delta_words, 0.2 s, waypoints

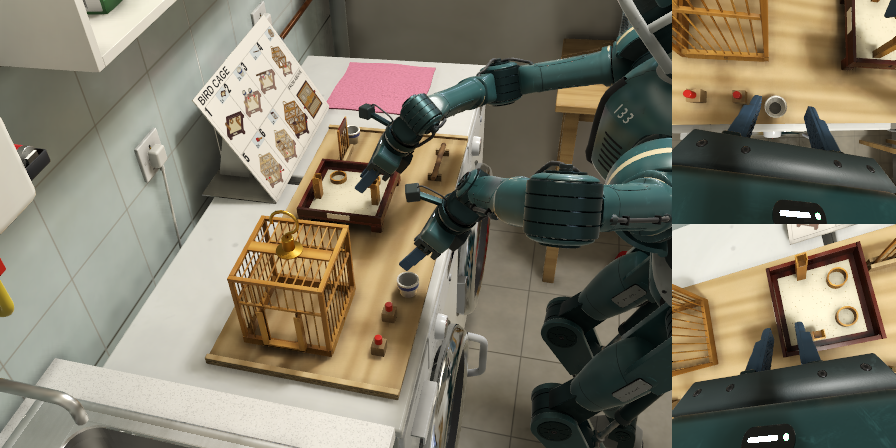R -24 869 1142, -55 82 17, 30 0 95, 30. L 61 887 940, -50 82 26, 46 0 89, 60. Base. Camera 1852, -6 65 76, 100 9 0

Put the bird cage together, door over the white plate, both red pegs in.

R left 4 down 10 away 1 cw 1 L right 0 tipaway 0 B500500500
